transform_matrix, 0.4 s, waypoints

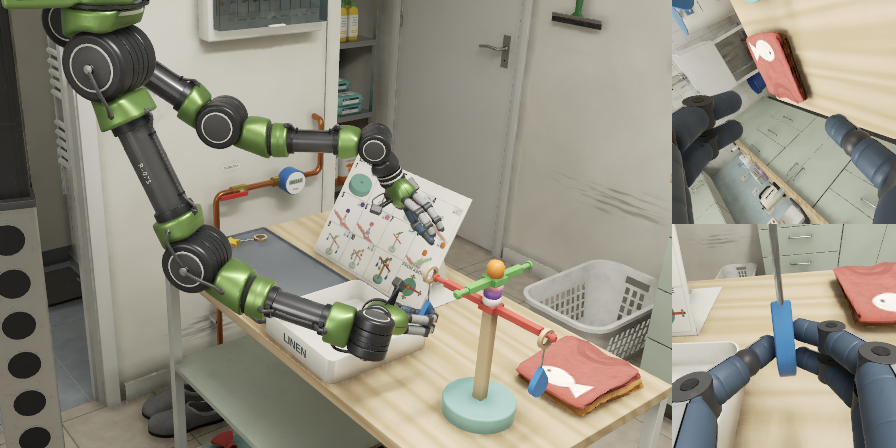R 638 -400 144, 91 27 -31, 29 -96 0, 8, tips 0 -12 145, 12 13 146, -12 13 146. L 748 -219 235, 34 -72 -60, 28 69 -67, 60, tips 0 39 145, 12 -38 147, -12 -38 147. Base. Camera -105 -1625 964, 37 84 -40, 92 -39 3
right matrix: 0.295 0.287 0.911 0.638 0.090 -0.958 0.272 -0.400 0.951 0.002 -0.309 0.144; gripper: 0.008; thumb: 0.000 -0.012 0.145; index: 0.012 0.013 0.146; middle: -0.012 0.013 0.146
left matrix: -0.899 0.281 0.335 0.748 -0.055 0.687 -0.724 -0.219 -0.434 -0.670 -0.603 0.235; gripper: 0.060; thumb: 0.000 0.039 0.145; index: 0.012 -0.038 0.147; middle: -0.012 -0.038 0.147
base: 0.000 0.000 0.000

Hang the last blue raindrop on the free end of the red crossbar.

right matrix: 0.306 0.262 0.915 0.641 0.085 -0.965 0.247 -0.406 0.948 0.002 -0.318 0.142; gripper: 0.000; thumb: 0.000 -0.004 0.142; index: 0.012 0.007 0.144; middle: -0.012 0.007 0.144
left matrix: -0.899 0.281 0.336 0.748 -0.055 0.688 -0.723 -0.220 -0.435 -0.669 -0.603 0.235; gripper: 0.059; thumb: 0.000 0.039 0.146; middle: -0.012 -0.037 0.147
